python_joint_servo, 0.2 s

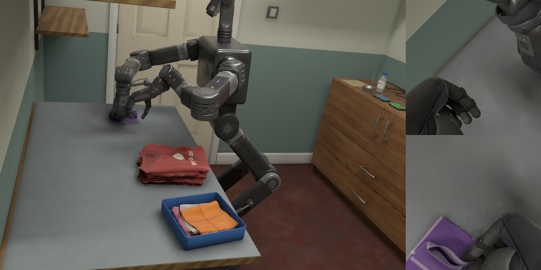R joints 75 11 -83 87 69 -100 -16, 423 -46 30, 0 -71 -71, 0 71 -71, 0, tips 14 39 126, 22 51 126, 3 50 125, -13 47 122, -27 49 110. L joints 82 60 -85 141 44 -78 74, 387 168 118, 7 -2 -100, -98 17 -7, 31, tips 15 -24 124, 21 -69 125, 4 -69 125, -13 -70 122, -28 -72 109. Torso joints 277. Base. Camera 593 1815 784, -26 -88 -40, -96 23 13
right.servo_j([1.304, 0.200, -1.444, 1.519, 1.212, -1.747, -0.279])
right.gripper.move(0.000)
right.move_thumb(0.014, 0.039, 0.126)
right.move_index(0.022, 0.051, 0.126)
right.move_middle(0.003, 0.050, 0.125)
right.move_ring(-0.013, 0.047, 0.122)
right.move_little(-0.027, 0.049, 0.110)
left.servo_j([1.431, 1.048, -1.488, 2.458, 0.762, -1.366, 1.300])
left.gripper.move(0.031)
left.move_thumb(0.015, -0.024, 0.124)
left.move_index(0.021, -0.069, 0.125)
left.move_middle(0.004, -0.069, 0.125)
left.move_ring(-0.013, -0.070, 0.122)
left.move_little(-0.028, -0.072, 0.109)
torso.move(0.277)
base.move(0.000, 0.000, 0.000)

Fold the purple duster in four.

right.servo_j([1.338, 0.159, -1.504, 1.475, 1.231, -1.764, -0.264])
right.move_thumb(0.017, 0.065, 0.116)
right.move_index(0.020, 0.036, 0.120)
right.move_middle(0.004, 0.044, 0.122)
right.move_ring(-0.013, 0.048, 0.122)
right.move_little(-0.027, 0.050, 0.110)
left.servo_j([1.430, 1.048, -1.488, 2.457, 0.761, -1.366, 1.300])
left.move_little(-0.028, -0.071, 0.109)
